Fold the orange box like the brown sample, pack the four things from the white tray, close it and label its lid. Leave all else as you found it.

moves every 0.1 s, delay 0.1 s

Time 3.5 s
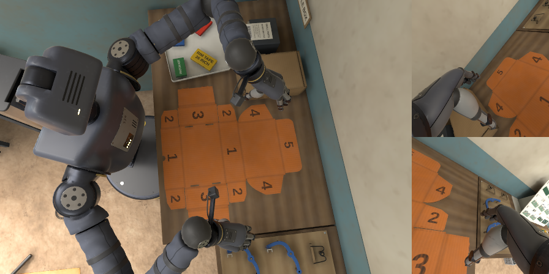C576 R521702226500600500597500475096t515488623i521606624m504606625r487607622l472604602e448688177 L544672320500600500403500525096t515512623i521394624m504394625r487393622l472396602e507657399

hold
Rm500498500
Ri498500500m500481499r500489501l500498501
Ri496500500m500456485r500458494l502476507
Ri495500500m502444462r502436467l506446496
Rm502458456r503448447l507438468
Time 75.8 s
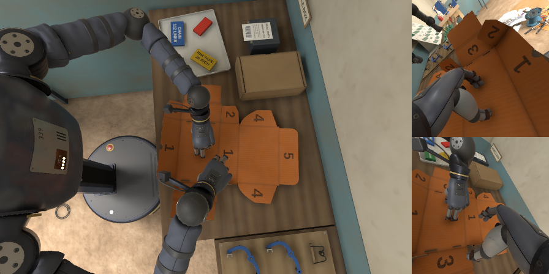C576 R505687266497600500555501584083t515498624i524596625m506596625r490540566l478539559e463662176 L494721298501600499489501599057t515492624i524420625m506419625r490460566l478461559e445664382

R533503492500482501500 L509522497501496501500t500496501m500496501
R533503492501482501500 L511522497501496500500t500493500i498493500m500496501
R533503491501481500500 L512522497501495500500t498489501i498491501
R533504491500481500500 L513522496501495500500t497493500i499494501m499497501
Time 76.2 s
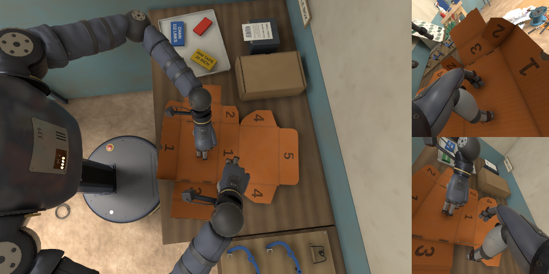C576 R517687263496600500531501595083t515498624i524596625m506596625r490540566l478539559e467660180 L496721296500600500485500599062t518498624i525422624m507419624r490460566l478461559e446665380

R534504492500481501500 L513522496501495500500t497489500i499498501m499500501r500500499l501500499
R535505492500481501500 L514522496501495500500t497484500i499500501m499503500r500500497l501500497
R533504491500482501500 L514522496501495501500t497478500i498502501m499505500
R529504492500485501500 L514522496501495500500i498500501r500500497
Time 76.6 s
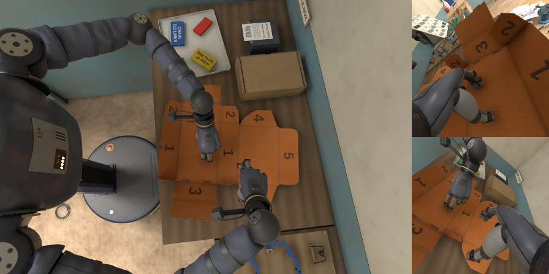C576 R531688259495600500499500600083t515498624i524596625m506596625r490540566l478539559e475656194 L500721293500600500478500597060t519499624i525426624m506422624r490460564l479461557e449665377

R519504496500491501500 L513522496501495500500t497480500i499496501m500500501r500500497l500500498e503505492
L512522497500496500500t496483500i499492502m500497501l501500498
L509521498t496486500i500490502m500495502r500500497l500499498
Lt495488500i500489502m500493502l500499498
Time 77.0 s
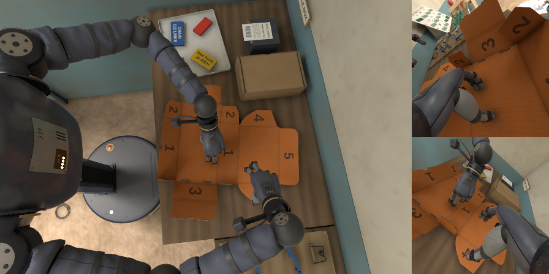C576 R536688258495600499488500599083t515498624i524596625m506596625r490540566l478539559e478653199 L503721291499600501472499596054t520498624i524431623m506426623r490460561l479460555e451664375

Lt497491500i500489502r500499499
Lt497493500m500494501r500498500l500500501
R503502500 L500522503i500490501r500499502
Ll500501502
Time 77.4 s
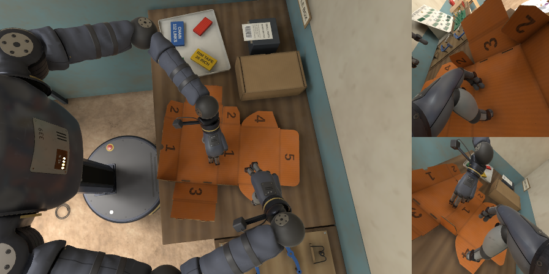C576 R536688257495600499488500599083t515498624i524596625m506596625r490540566l478539559e478653198 L504721290500600500472500596052t517493624i523428624m506423624r490459559l479460554e451664374

R505503499 Lt498496501i500490502r500500503l500501502
R507504499
R507504500 Lm500496502r500500502l501500502
hold
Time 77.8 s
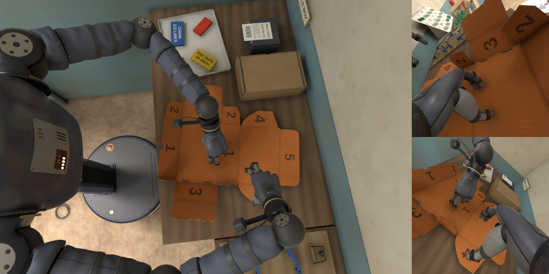C576 R536688257495600499489500599083t515498624i524596625m506596625r490540566l478539559e478653199 L504721290500600501472499596053t517493624i523428624m506421624r491459562l478461556e451664374

R504503500 Lr500501501
Lt498497500m500496501l500500501
Rt500502500i500499500m500499500 L500522503t498496500i500498501m500502501r499500501
R496506500500503500500t500510500i500490500m500490500 L500518505t498488499i500502500m500505500
R483510501500507500500t500512500i500489500m500488500 L501511508t499478498i499506500m500510499r500499498l500500498
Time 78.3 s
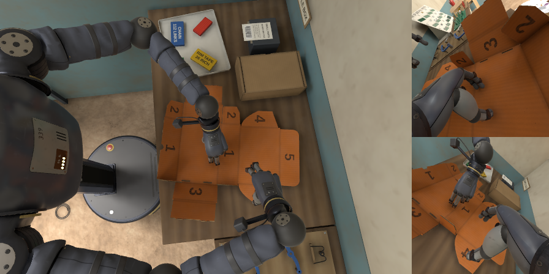C576 R537689257495600499488500599083t515498624i523596625m506595625r490540566l478539559e478653199 L504721290500600500472500596053t517493624i523428624m506421624r490460564l479461558e451664374

R472514501500510500500t500512500i500489500m500488500 L501504511t500468495i499511498m500515497r500500497
R466516502500511500500t500511500i500489500m500488500 L501497511501499500500t500470494i498515497m500513497r500500497
R469519503500509500500t500510500i500488500m500488500 L500490510t501480494i499514497m500512497r500500497l501499498
R478523503500506500500t500510500i500488500m500488500e484512482 L501483508t500491498i500506499m500507499l501499498
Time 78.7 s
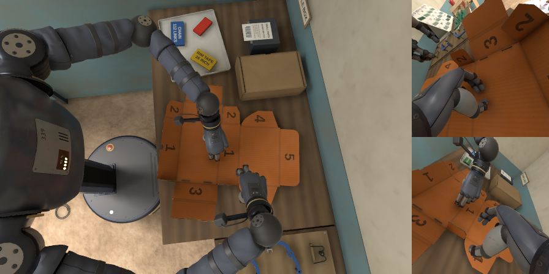C576 R526694257495600499502501600055t515512625i523582626m506581626r490540566l478539559e470661187 L505721293499600501472499596014t517465620i522437623m506435622r490459562l479460556e450664377

R488525501500503500500t500509500i500488500m500488500 L501488505t498517506i502489503m500492504r500500502l500500502
R496526500t500510500i500488500m500489500 Ll500501502
R500519500t500510500i500494500m500494500 L500500500
R500509500t500501499m500498499 Lr500500502l500500502
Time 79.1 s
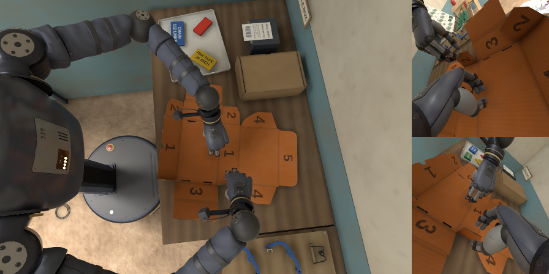C576 R520704258496600500507501600028t515523625i524567626m506566626r490540566l478539559e466666182 L505716295500600501471499596022t516470623i524433624m506433624r490459562l479460557e449662379

Rt500509498i499494499m500494498r500500499l501500499 Lr500500502l500500502
Rt500502500i500499500m500499500r500500501l501500500 Lr500500502
Rt501510498i500495499m500496499r500500499l500500499 L500500500r500500502l500500501
R499507500t500498501i501501500m500502501r500500501l500500501 L500499500
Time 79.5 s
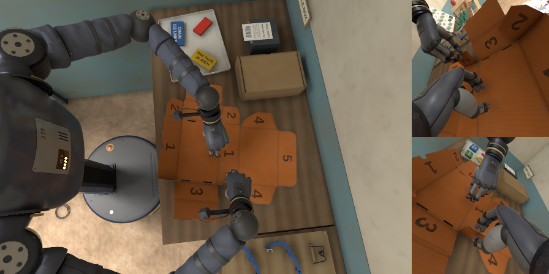C576 R520706258496600500507501600014t515531623i523561625m506560624r490540566l479539559e465667182 L505716296500600501471499596032t515477625i524430625m506430625r490459565l478461559e449661379

R497513501t500503499i500498499m500498499r500500499 L500498499499500499500
R497511501501500500500t499497501i500502500m500502501r500500501 L500498499
hold
Ri500502501
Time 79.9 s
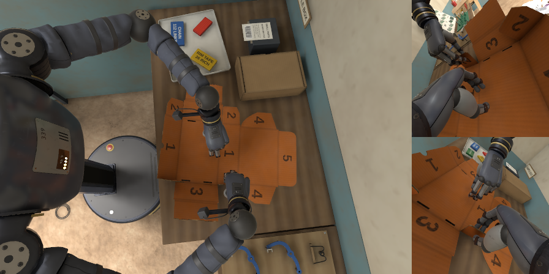C576 R519710259495600500507500600012t515533623i523560625m506560624r490540566l479539560e464668182 L505715295500600500471500596032t515477625i524430625m506430625r490459566l478461559e449661379

hold
hold
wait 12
R498500500
R497499500
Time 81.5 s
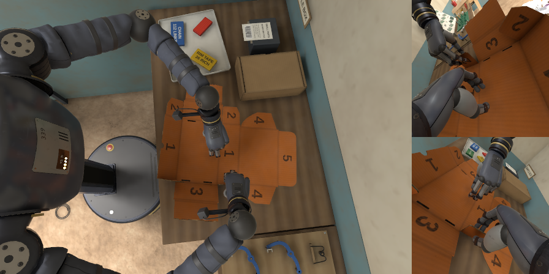C576 R519710258496600500507500600015t515532624i524562626m506562625r490540566l479539560e464668182 L505715295500600500471500596032t515477625i524430625m506430625r490459566l478461559e449661379

R497498500
hold
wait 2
Rt500504500i500494500m500495500
hold
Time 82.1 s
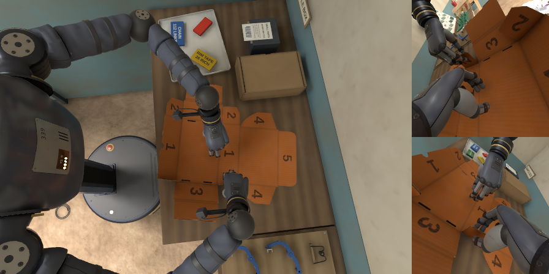C576 R518709259496600500507500600015t515532624i524562626m506562625r490540566l479539560e464668182 L505715295500600500471500596032t515477625i524430625m506430625r490459566l478461559e449661379

Rt500504501i500494500m500495500
Rt500504501i500494500m500495500
Rt500504500i500494500m500495500
Rt500506500m500495500
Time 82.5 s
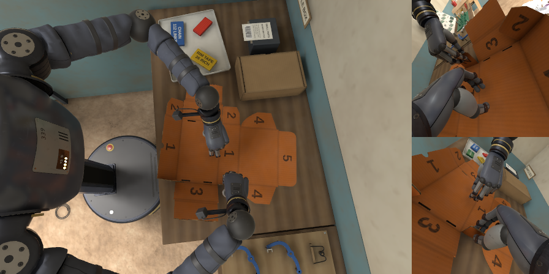C576 R518709258496600500507500600005t515536625i524555626m506556626r490540566l479539560e464668182 L505715295500600500471500596032t515477625i524430625m506430625r490459566l478461559e449661379

Rt500505499i499497499m500499499
Rt501515494i498493496m500495496r500500498l500501498
Rt503525488i497488494m499490493r500500497l501500497
Rt504528486i496485493m499488493l501500497
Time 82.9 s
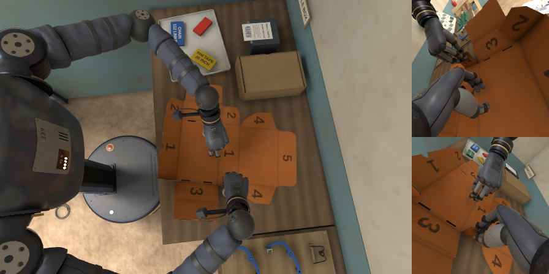C576 R518709259496600500507500600000t515539625i524553626m506553625r490540566l479539559e464668182 L505715295500600500471500596032t515477625i524430625m506430625r490459566l478461559e449661379

Rr500500497l501500497
Rt504526488r500500497
R500500500r500500497l500500498
Rr500500497l500500498
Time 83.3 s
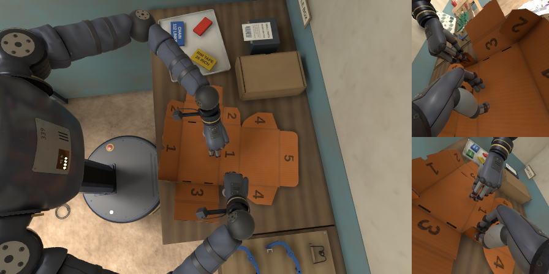C576 R518709259496600501507500600000t514540624i520553625m505553624r490540562l479539556e464668182 L505715295500600500471500596032t515477625i524430625m506430625r490459566l478461559e449661379

R504500500500499500500
R510500499500497500500r500501497l500501498
R514500499500496500500
R516500499500495500500
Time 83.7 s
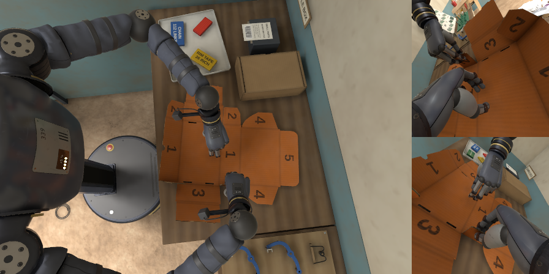C576 R520709258495600500505500600000t514540624i520553625m505553624r491540559l479540553e465668183 L505715295500600500471500596032t515477625i524430625m506430625r490459566l478461559e449661379

R516500499500495500500t504526488r499501498l500501498
R516499499500495499500
R515499498499495499500 L500502497
R515500499499495500500r500502499l500501499 L500505492
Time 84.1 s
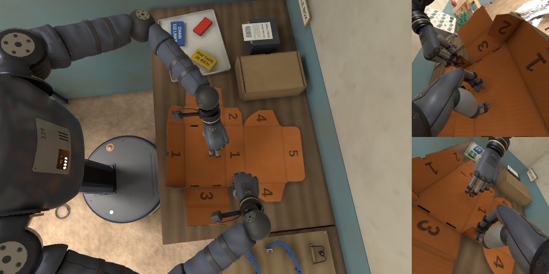C576 R527709258495600500498500600000t514540624i520552625m505553624r490541557l478541551e469666189 L505715295500600500471500596032t515477625i524430625m506430625r490459566l478461559e449661379

R516500499500495500500 L500508489
R516500499500496500500 L500509488500500501500
R512500499500497499500 L500510491
R505500500 L500510495
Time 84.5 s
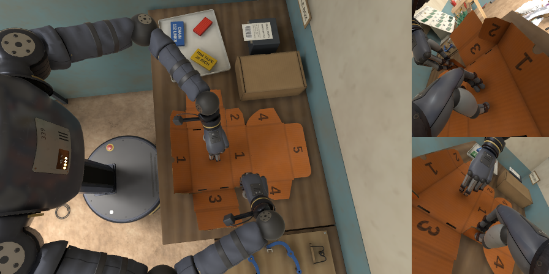C576 R534709257495600500491500600000t514540624i520552625m505553624r490543556l478542550e473663196 L505718291500600500471500596032t515477625i524430625m506430625r490459566l478461559e451663376

L499511499
R500500500500500500500 L499511500
L499514501t500499500
L500519501
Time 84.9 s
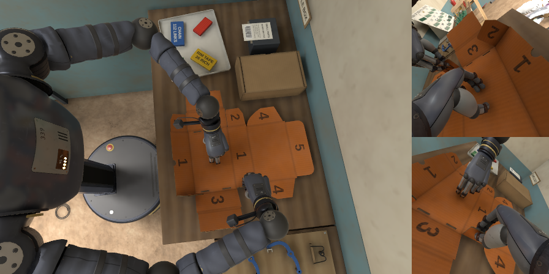C576 R535709257496600500489500599000t513540624i520552625m505553624r490543556l478542550e474663198 L505721290500600500471500596032t515477624i524430625m506430625r490459566l478461559e451665374

L499521502
L499521502
Li499500501
Lt500497501
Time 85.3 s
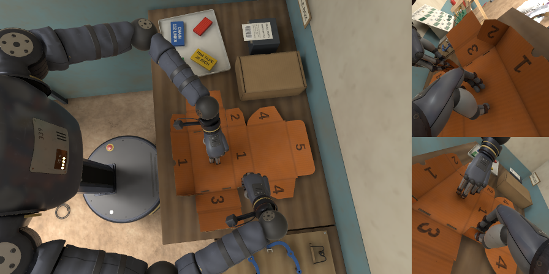C576 R534709257496600500489500599000t513540624i520552625m505553624r490543556l478542550e474663198 L505721290500600501471500596033t515478624i524431625m506431625r490459566l478461559e451665374

Rt503525488i500485493 Lt501496501i499499501
Lm501499501
Lt501495500
R505503500t503526488i497488495m500489495 Lt501495500i500498501
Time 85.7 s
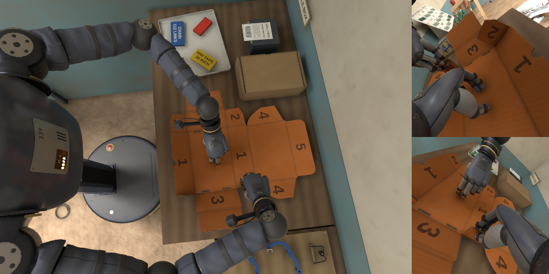C576 R534709257496600500489500599000t514540624i524552625m505552624r490543556l478542550e474663198 L505721290500600501471499596033t515478625i524431625m506430625r490459566l478461559e451665373

R506503500 Lt501494500
R505503500 Lm500499500
Li500497501
Lt501493499i500497500
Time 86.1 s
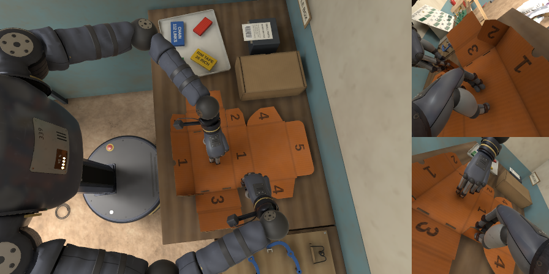C576 R535709257496600500489500599000t514540624i524552625m504552625r490543556l478542550e474663199 L505721290500600500471500596033t515478625i524431626m507429625r490459566l478461559e451665374

hold
R503502499500500499500 Lm500501500
R498501499501499493500 Lt501493499
R491499498501499487500 Lm499501500
R487498498502498483500 Lt500492499
R486498498502498482500
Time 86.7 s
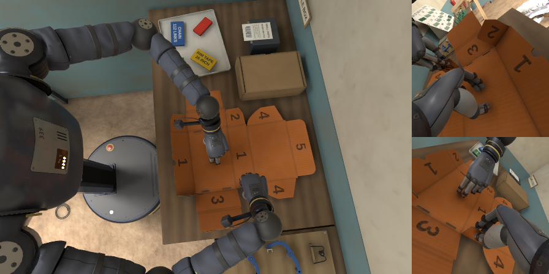C576 R533708257507600500488500599000t514540624i524552625m504552625r490543556l478542550e471665192 L505721290500600500471500596033t515478624i524430625m507429625r490459566l478461559e451665374

R486499498503499482500e477506466 Lm500501500
R487501498503499481500i496487494
R487501498503499481500 Lt500491499
R487502498503500482500
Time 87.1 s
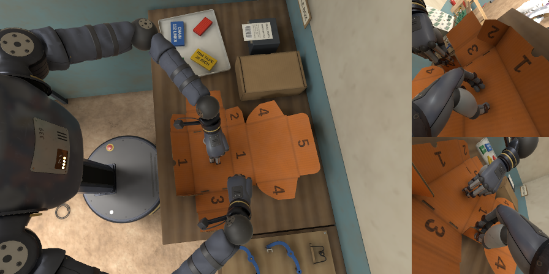C576 R528708256534594504487500599000t514540624i524552626m504552625r490543556l478542550e461669178 L505721290500600500471500596033t515478624i524430625m506430625r490459566l478461559e451665374

R486504498503500482500 Li500498501
R485505499503500481500
R484507499502500483500 Lt500490500m500501501
R484508498502499487500
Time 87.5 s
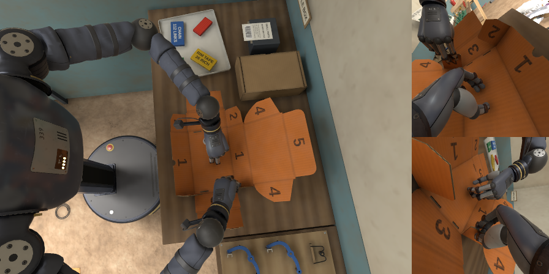C576 R523708256559580508487500599000t514540624i524552625m504552625r490543556l478542550e450672168 L505721290500600500471500596032t515478624i524430625m506430625r490459566l478461559e451665374

R486509498501499493500
R487511499i496486493
R488513499 Li499499501
R489515499500500501500 Lt499491498
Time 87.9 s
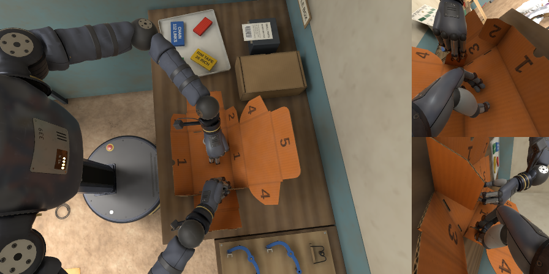C576 R517711255570571510486500599000t513540624i524552625m504552624r490543556l478542550e442674164 L505721290500600500471500596031t516476625i524429626m506431626r490459566l478461559e451665374

R491516499
R493516499 Li499499500
R496513499 Lm500499500
Rt507527488i497485493m501491495 Lt499490498
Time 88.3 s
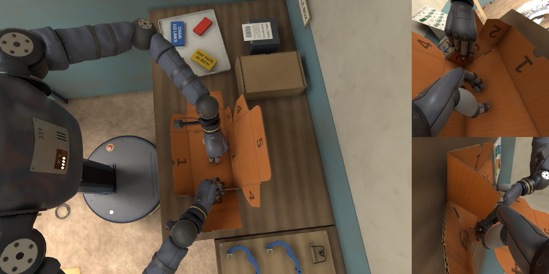C576 R513715254570570510486500599000t512540624i523552625m504552624r490543556l478542550e439675162 L505721290500600500471500596031t516477625i524430626m506431626r490459566l478461559e451665374

hold
hold
Rt506526488i495486494
Rt503513495i497494497m501496498 Lt498490498i499500500m500499499
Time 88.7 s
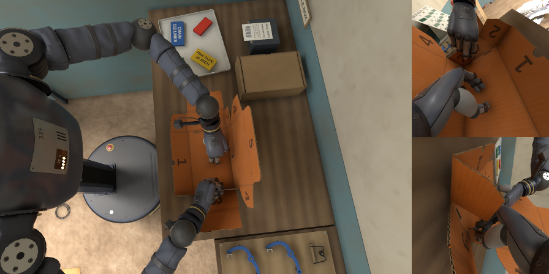C576 R512715254570570510486500599000t513539624i524552625m504551624r490543556l478542550e438675162 L505721290500600500471500596032t515476624i524429626m506430625r490459566l478461559e451665374

Rt500499500i501500500m499500500
Rt500498500i501502500m500501500 Li500501500
Rt501498500i501503500m499503500 Lm500500501
Rt501497500i500504500m500504500
Rt501492500i501510500m500510500r500498502l500499502
